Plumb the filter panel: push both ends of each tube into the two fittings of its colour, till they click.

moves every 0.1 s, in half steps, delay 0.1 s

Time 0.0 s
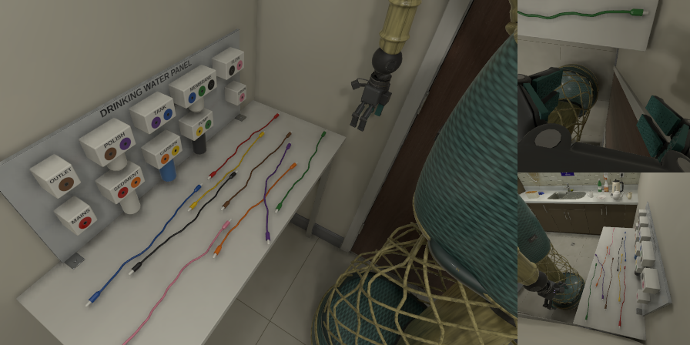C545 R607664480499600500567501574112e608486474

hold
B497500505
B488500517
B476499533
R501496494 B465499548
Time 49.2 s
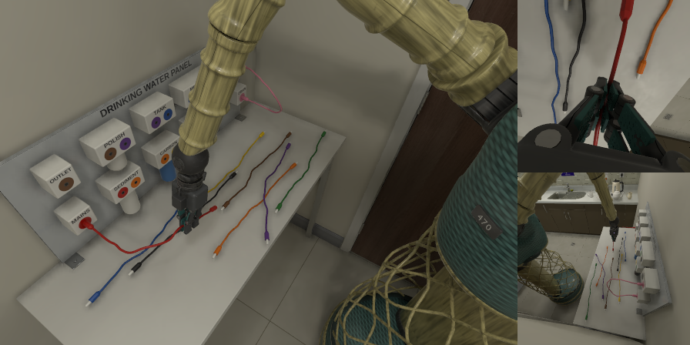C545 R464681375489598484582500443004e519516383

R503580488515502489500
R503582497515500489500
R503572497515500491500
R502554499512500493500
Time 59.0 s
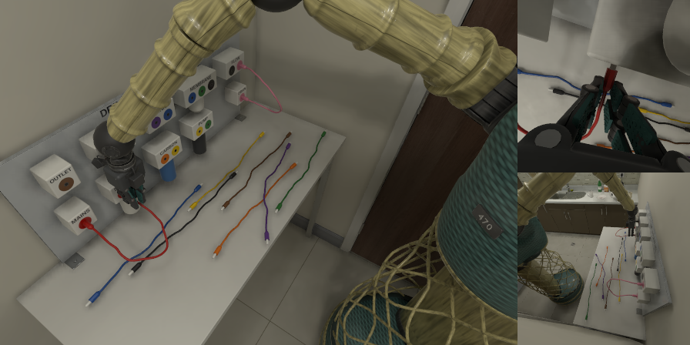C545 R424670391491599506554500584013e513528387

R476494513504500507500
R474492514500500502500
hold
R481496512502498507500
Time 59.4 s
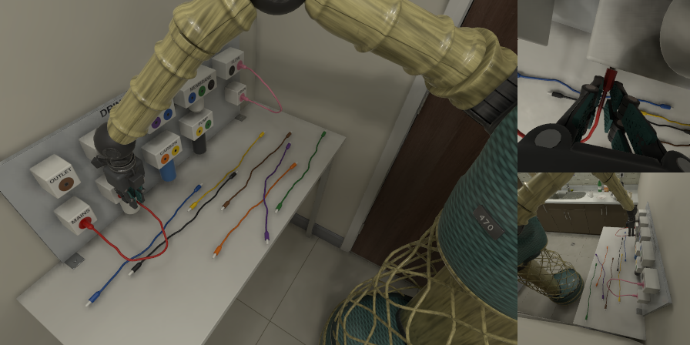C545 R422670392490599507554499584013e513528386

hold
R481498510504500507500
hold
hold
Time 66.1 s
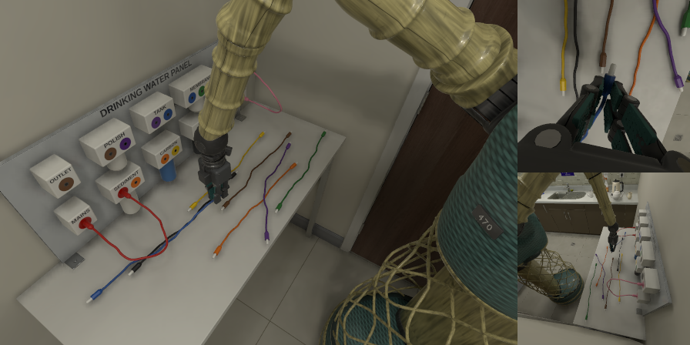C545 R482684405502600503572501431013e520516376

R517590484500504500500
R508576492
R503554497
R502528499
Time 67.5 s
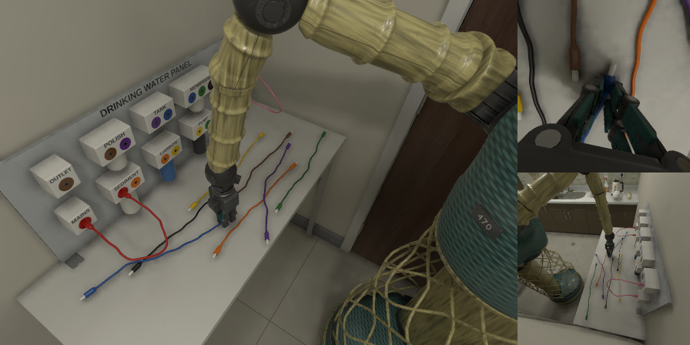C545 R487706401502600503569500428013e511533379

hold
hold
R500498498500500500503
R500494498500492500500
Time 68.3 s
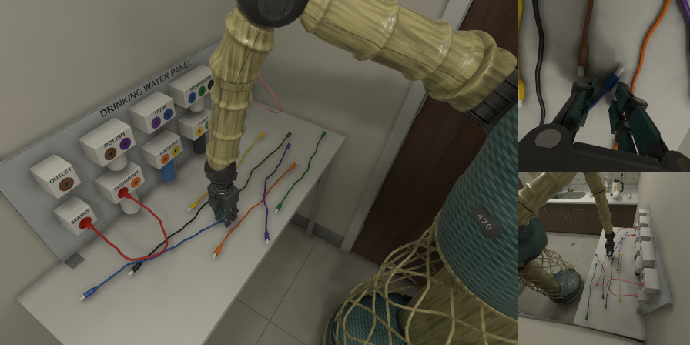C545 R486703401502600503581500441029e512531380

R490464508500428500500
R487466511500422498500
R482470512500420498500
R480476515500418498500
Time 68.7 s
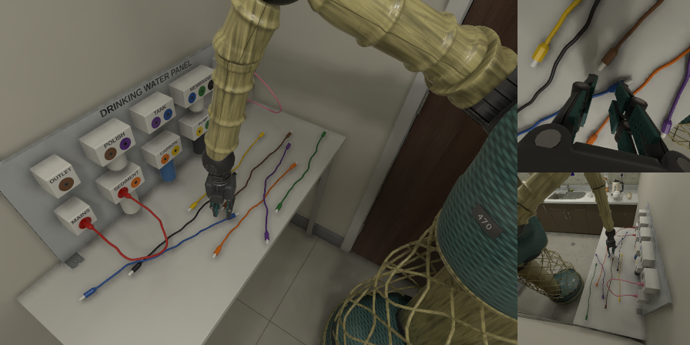C545 R484696403500600504600500492029e515524385

R477478519500416500500
R476482521500418500500e507488555
R476486521500418500500e506492557
R475488518500418500500e506494557
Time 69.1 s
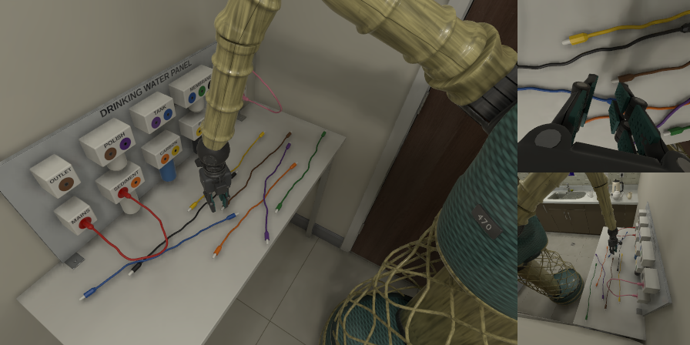C545 R479692407498600504585500552029e516520395

R475488518500418500500e505496561
R475488518502418500500e508498568
R474490520502418500500e509502570
R474490520500416500500e512504575
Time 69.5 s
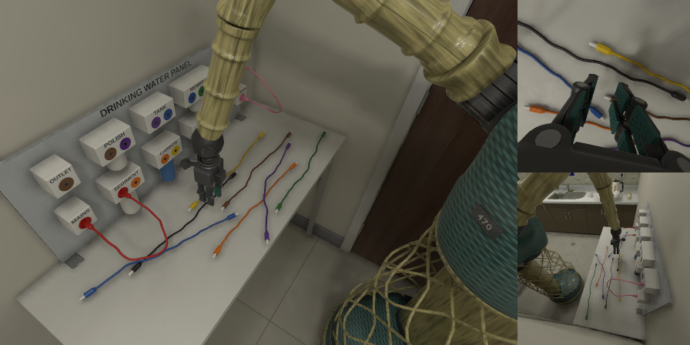C545 R473689411495600502539500592029e518519408

R474488520500416500500
R474490520500418500500
R474496520500418500500
R475502518498420500500
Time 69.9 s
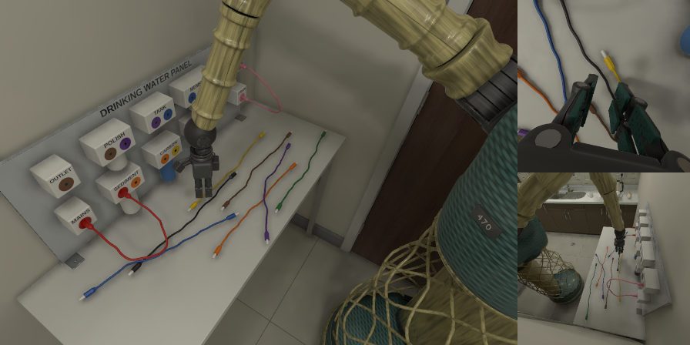C545 R467687416495600499477500597029e520521425

R475510516498424500500
R480518514500432500500
R485524509500440500500
R491526504500454500500
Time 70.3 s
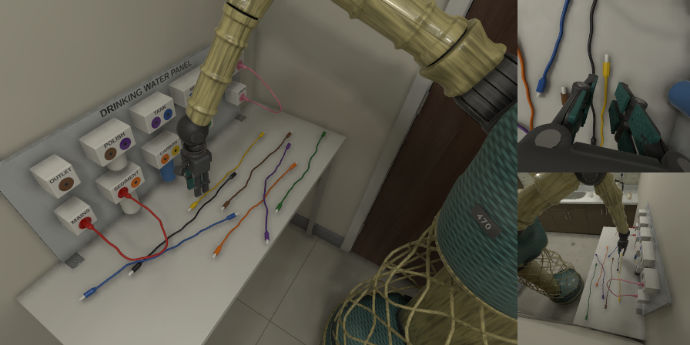C545 R462690420496600496429500571029e523529443

R494524500500468502500
R498518500500480502500
R499510498500490500500
R500506498
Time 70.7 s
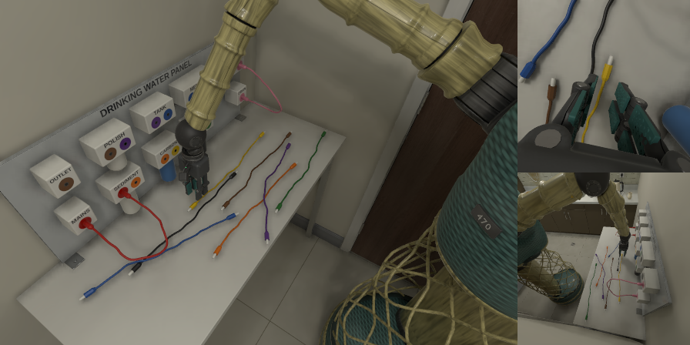C545 R461695420497600495415500553029e523536449

hold
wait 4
R502498499
hold
R500498498
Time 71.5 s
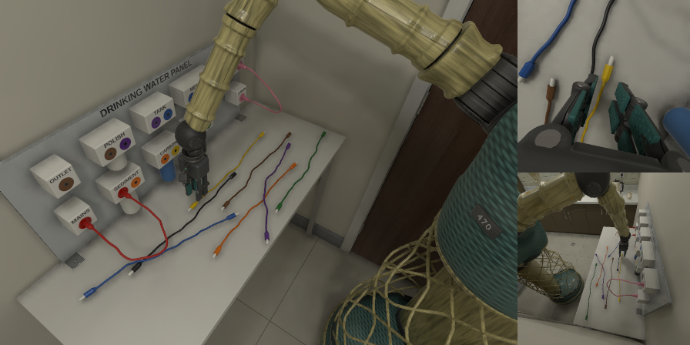C545 R461696420497600495415500553029e522537449

hold
hold
R498530500500500500497
R494556499498502501500
R494558499e482548498
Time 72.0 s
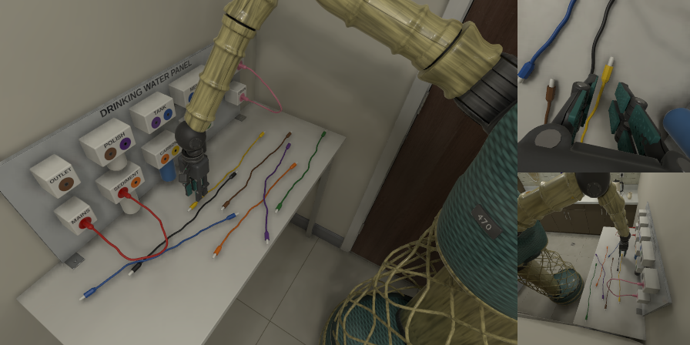C545 R461698420497600495415500553028e521539448

R496540499e488532497
R500520498e493518496
Re497508497
R501506496500500500500
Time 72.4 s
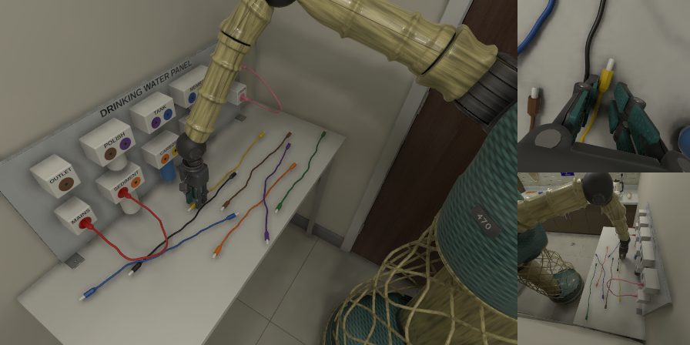C545 R460706420497600495416500554026e519546447

R500506498500500500490
R500506498498500500490
R500506498498500500490
R500506500500500502485
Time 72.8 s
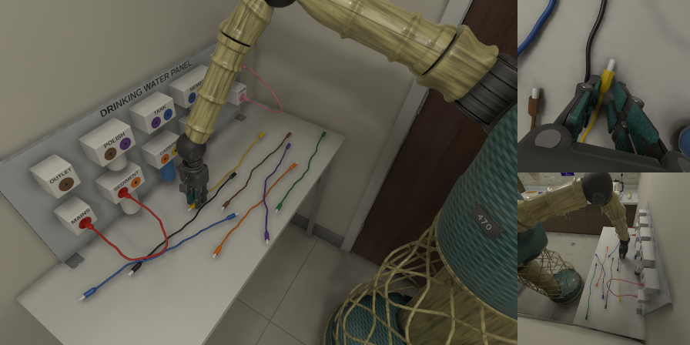C545 R460706420497600495416500554015e518546447

hold
hold
hold
hold
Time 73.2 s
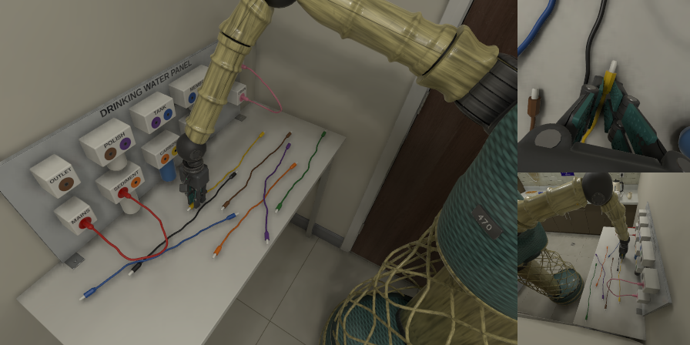C545 R460706420497600495416500554013e518546447

hold
hold
R502496500500504500500
R502484500500510500500
R502466500500522500500
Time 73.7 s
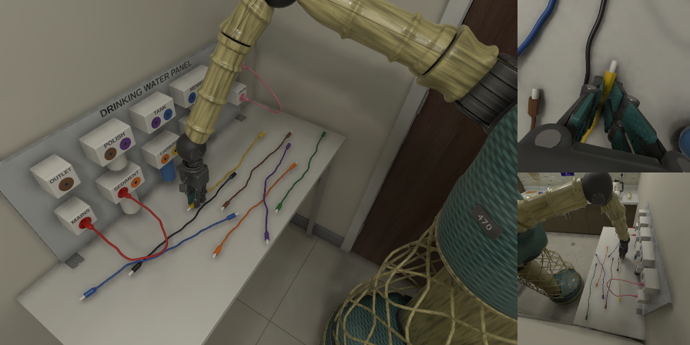C545 R460706420497600495416500555013e518546447

R504450499500534500500
R508436500500548500500e513438481
R512430503502560500500e514428469
R516430504502570499500e514422454
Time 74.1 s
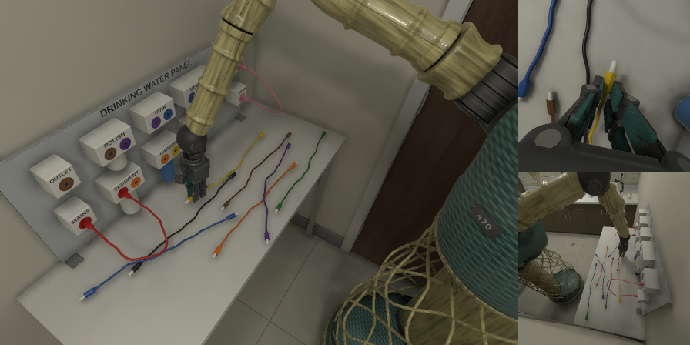C545 R461697420495600495432500574013e520536444

R521434507500576498500e514424444
R523438508500578498500e516428444
R524440510502578500500e518434447
R519444513502576499500e519442451
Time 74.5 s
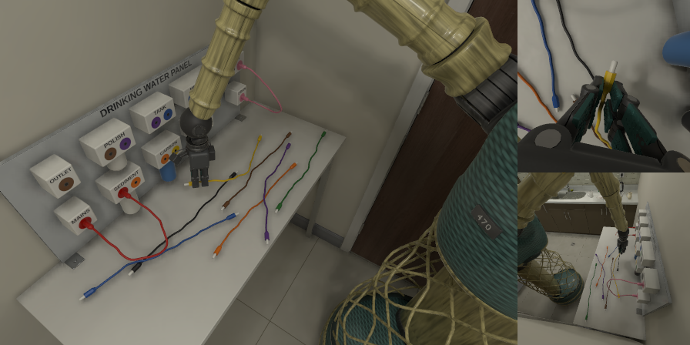C545 R465683422494600498481501598013e524519433

R512450518500572498500e517454459
R497460522500562500500
R483470525500550500500
R475482525500536500500
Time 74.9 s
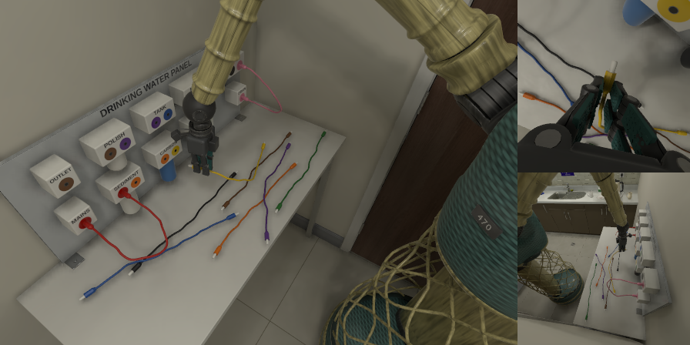C545 R468672426495600502534500594013e528509424

R473490524500526500500
R479496519500516500500
R482498512
hold
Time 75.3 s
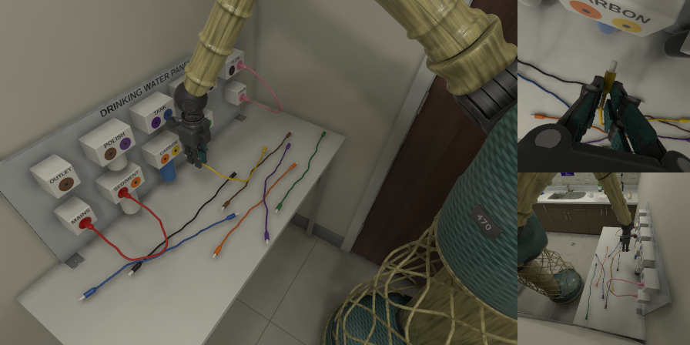C545 R462669431496600502553500585013e527509424

R498498500
hold
hold
hold
R483502508
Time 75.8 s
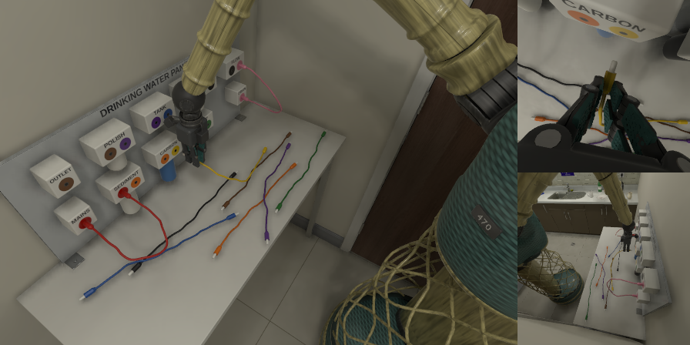C545 R461669431496600502553500585013e527510424

R468504519
R468504519
R476502514
R479498511
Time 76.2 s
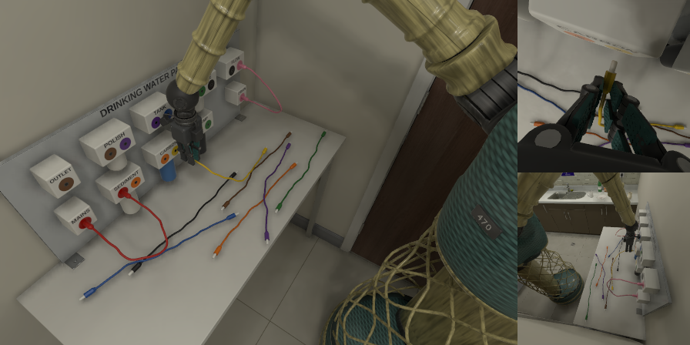C545 R456670434496600502553500585013e526513426

R483498510501502502500
R483498508506502508500
R481500512510500517500
R478500513512498518500
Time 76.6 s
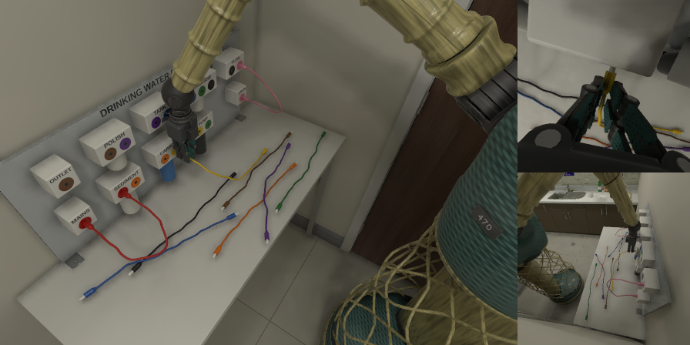C545 R453670437494600504554500584013e524515426

R478496513509498515500
R474494514504500507500
R474492514500500502500
R476494513501500504500
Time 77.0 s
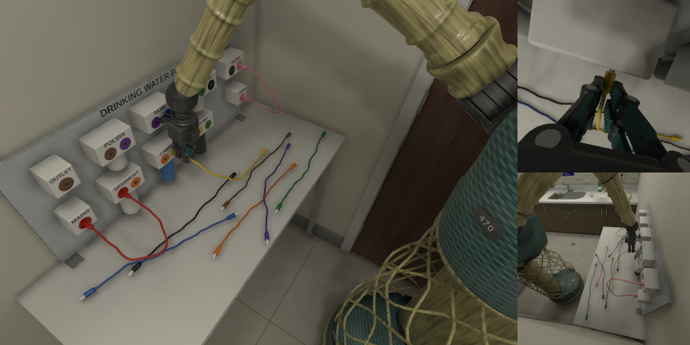C545 R452671437489599508554499584013e524514422

R483496510
hold
R481496510504500507500
hold
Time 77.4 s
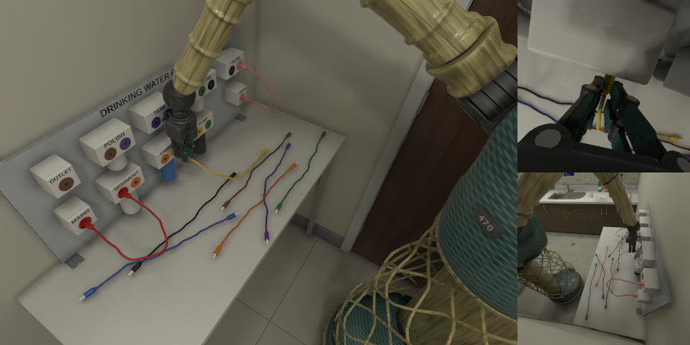C545 R451670438490599507554500584013e524515424

hold
R488496505
R496496501502500507513
R498496501
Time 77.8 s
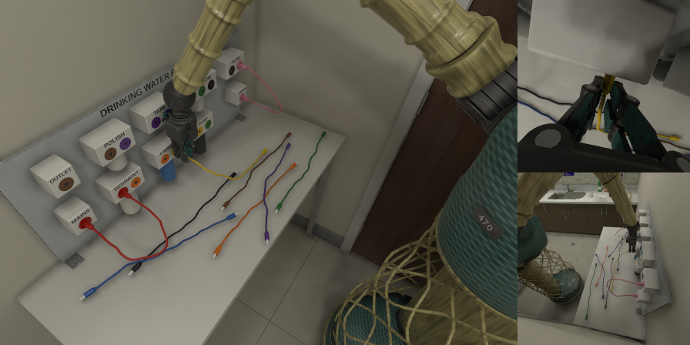C545 R451670438490599507554500584013e524514423

R500496500503500505500
hold
R499496496501500502503
R496488501
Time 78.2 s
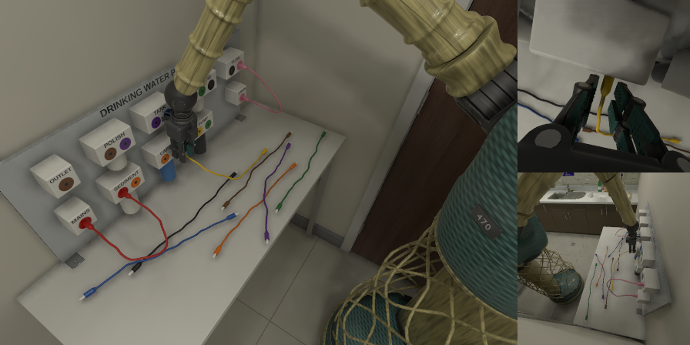C545 R451670438487599508554500584026e524513421

R498478510500502500500
R513466514500508498500
R527454517498514500500
R550456521496524499500
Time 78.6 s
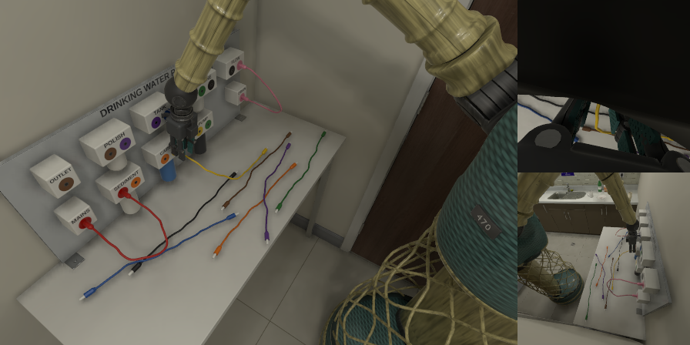C545 R451666439487599510556499583029e525510420

R570472532499534498500e530460503
R582494543499546498500e520472501
R590514552497556497500
R596532560497562497500
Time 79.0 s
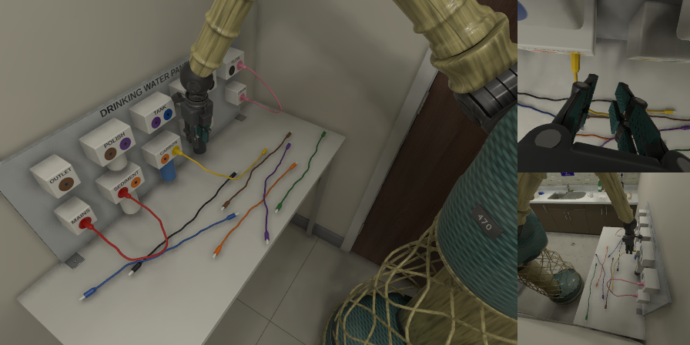C545 R465660446490599510574500567029e532502421

R600544562497566497500
R603550565497570497500
R601550565496572499500
R598554562496570499500
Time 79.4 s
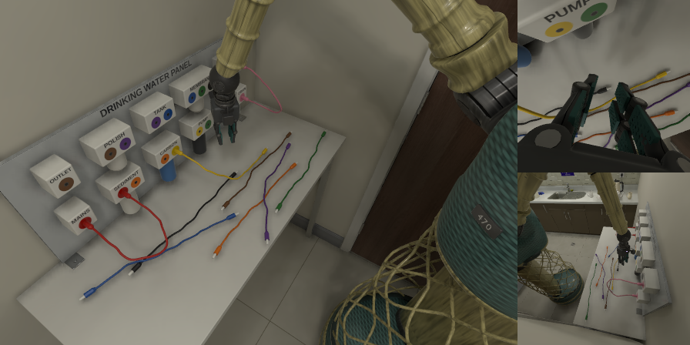C545 R486669459497599510597500523029e532503425

R596558560496566499500
R584562552498558501500
R571564545498550501500
R553560534498538500500
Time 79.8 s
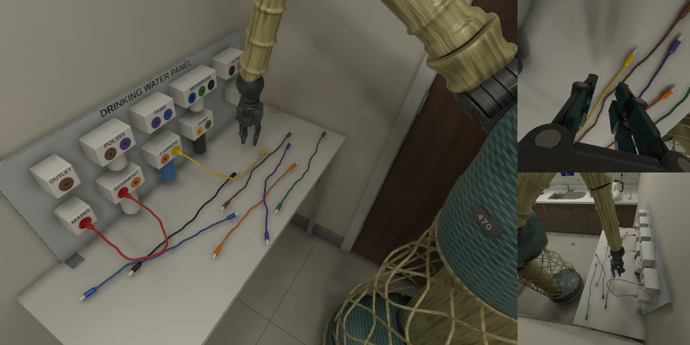C545 R506682472502600507597500474029e531511438

R537552524500528500500
R521538514500518500500
R511522505500508500500
R506510501
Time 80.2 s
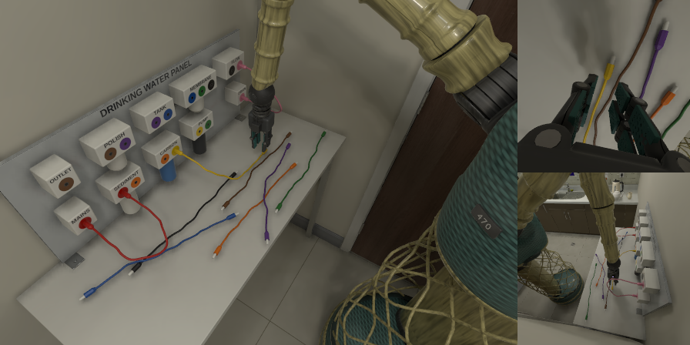C545 R515694478503600505588499453029e530520448

hold
R500498498
hold
hold
hold
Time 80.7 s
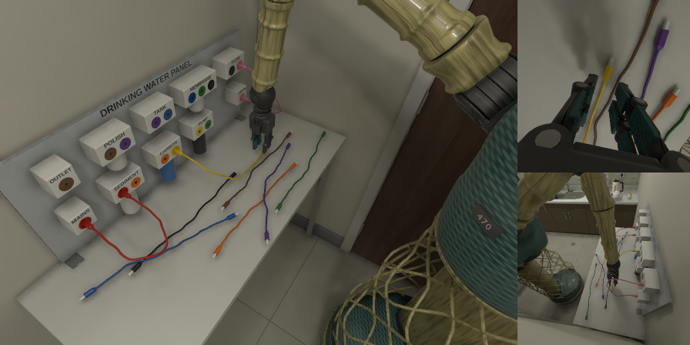C545 R516695478503600505588500452029e530521449

R500524498500500500494
R503546497
R502548499
R500534502
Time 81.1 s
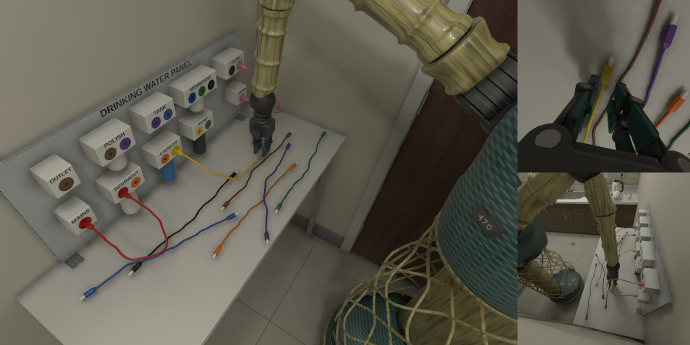C545 R516702478504600505588499452023e528526450

R495516503
R489502503
R491504502
R498512501
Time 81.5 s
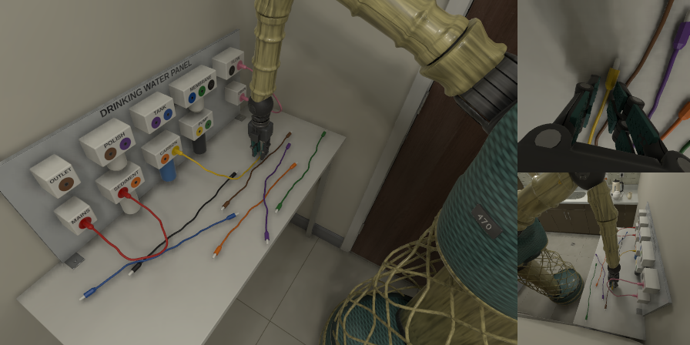C545 R514705479503600505588500452023e527530451

R502512500
R500504500
hold
R500500498500500500477
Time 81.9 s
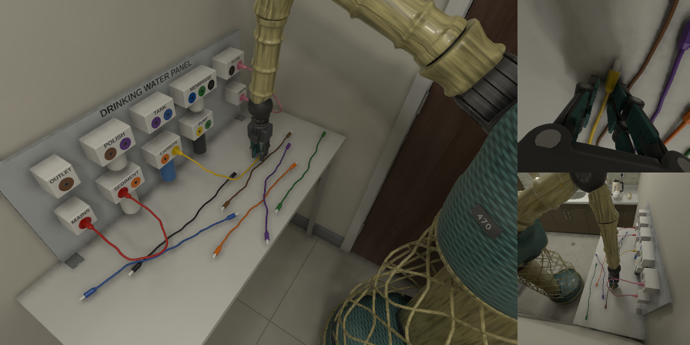C545 R514707479503600505588500452023e526532452

hold
hold
hold
hold
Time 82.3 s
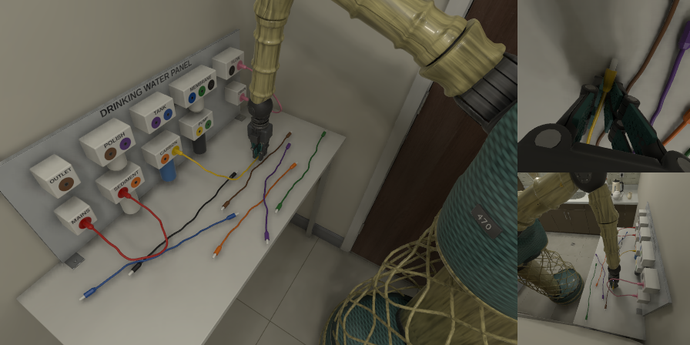C545 R514707479503600505588500452013e526532452

hold
R500488498500498500500
R499474496500492500500
R494454490500482500500
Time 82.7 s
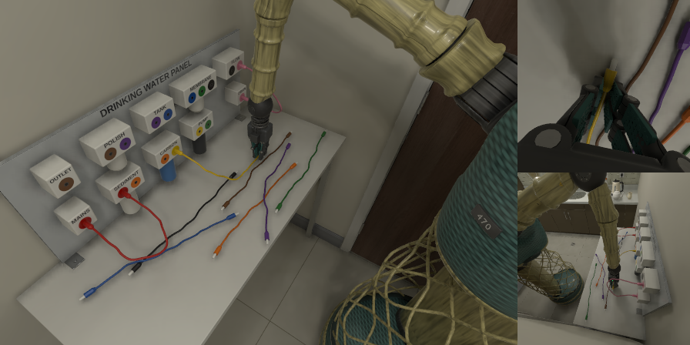C545 R514706479503600505588500453013e526531452

R492438482500470500500
R485426469500456500500
R480420458500444500500
R474420446500434498500
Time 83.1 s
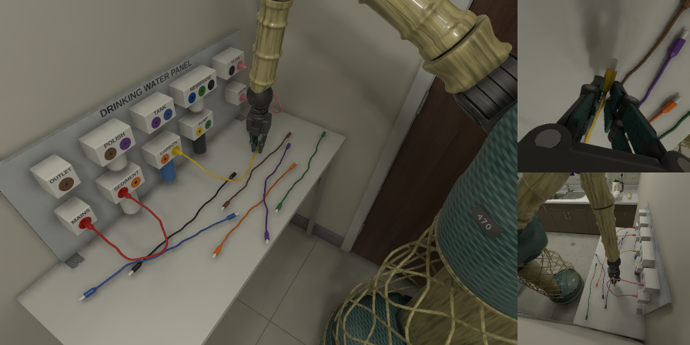C545 R511692474501600506598500478013e530520448

R469426436500428498500
R460436430499426498500e523446465
R453448432499426498500
R442458444498428500500
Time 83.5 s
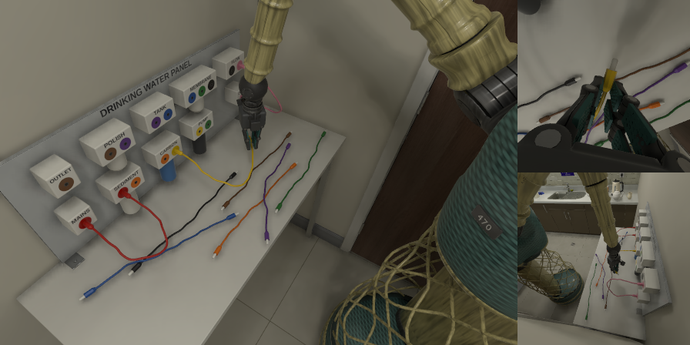C545 R504677460499600506595500532013e535505438

R432468460498430500500
R425476479498438500500
R425486495498450500500
R432492508498462500500
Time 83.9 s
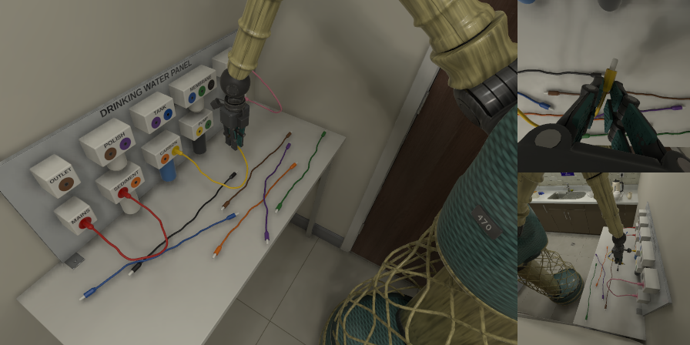C545 R489670453497600504568500573013e537502437

R444496517500474500500
R461498515500486502500
R479498509500494502500
R491498504
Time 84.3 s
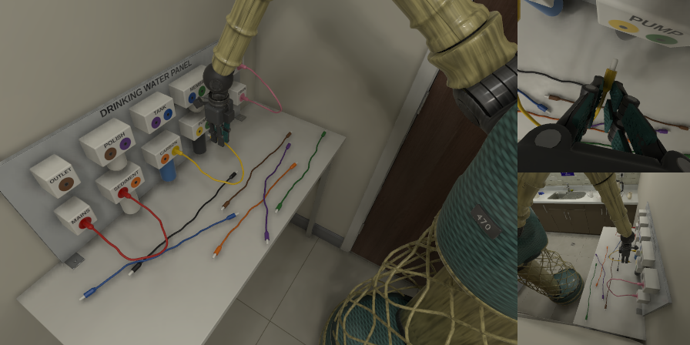C545 R478670457496600502554500584013e537506444

hold
hold
R484500506501500502500
R472502513
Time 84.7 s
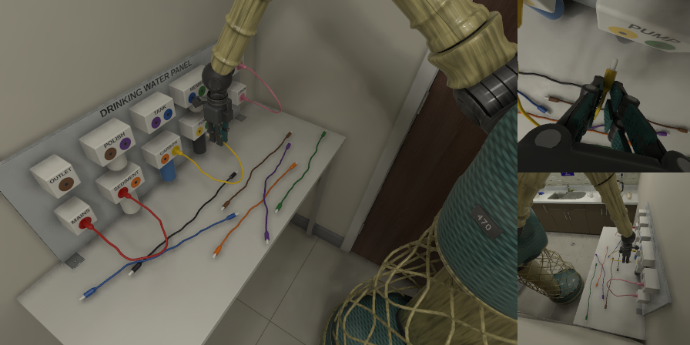C545 R477670457496600502554500584013e537507444

R471502515501500502500
R476502514
R481498512
R483498510
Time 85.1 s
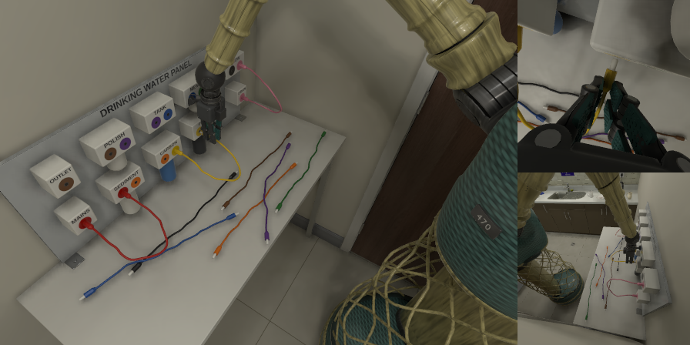C545 R471670461494600503554500584013e536509445

R483498510504500507500
R481500512509500515500
R479500511511500515500
R476498513509500513500
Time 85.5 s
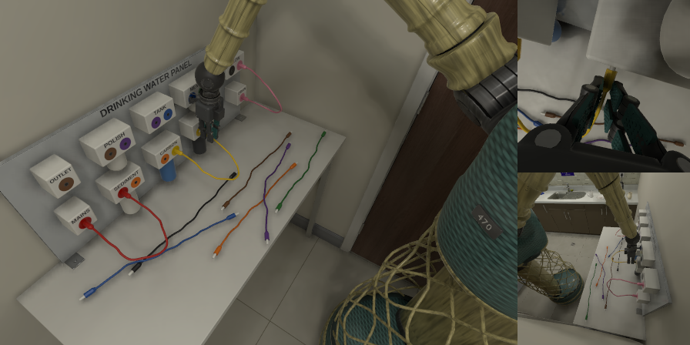C545 R469671462490599506554500584013e535510444

R474494514504500507500
R474492514501500502500
R476494513
R481496510504500507500
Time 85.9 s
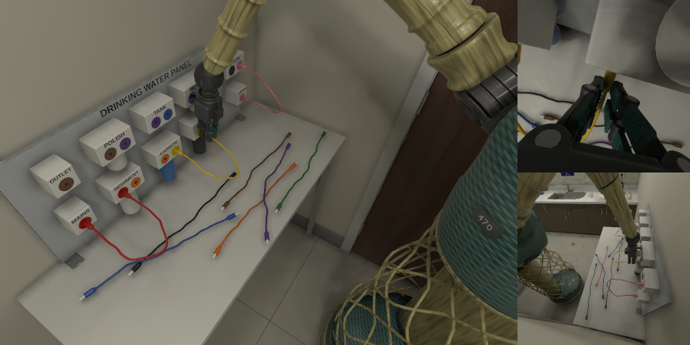C545 R468670463490599507554500584013e534511443

hold
hold
R488496505
R496496501502500507513
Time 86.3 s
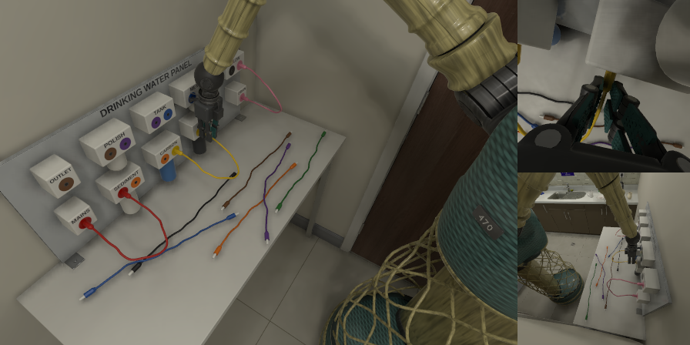C545 R468670463490599507554500584013e534511443

R496496499
R500498498
hold
R502496499502500500503
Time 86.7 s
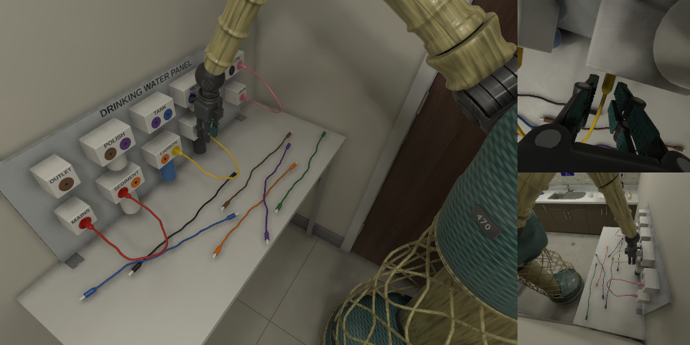C545 R467670463487599508554500584026e534510442

R498488501
R496478501500498500500
R510466492500492500500
R532458481500484500500e536460511
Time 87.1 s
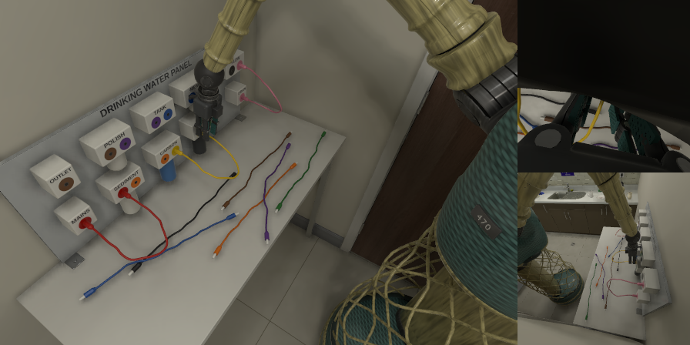C545 R467667463487599508553500585029e535508442

R555460469500474498500
R573472457499462498500
R584494447499450496500
R593516443500440494500
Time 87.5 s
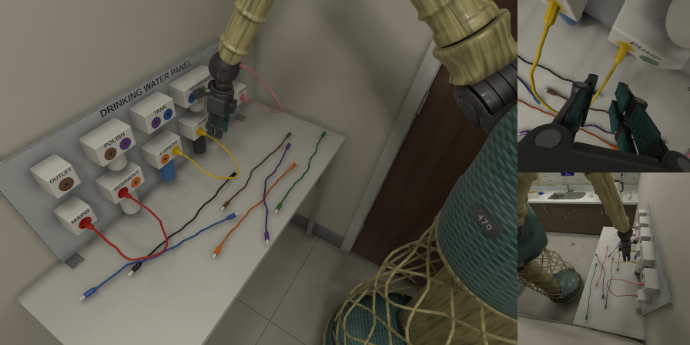C545 R480660455486599505531500595029e544499444

R598534438500432494500
R603544435500426494500
R603548435500424494500
R603552435500426494500
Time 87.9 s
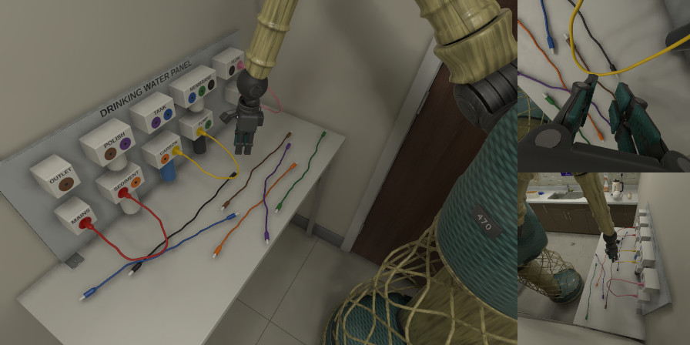C545 R501668442489599498479499598029e547496445

R601556437501428494500
R596560440501430494500
R585564443501436496500
R572566452501446496500e406574340
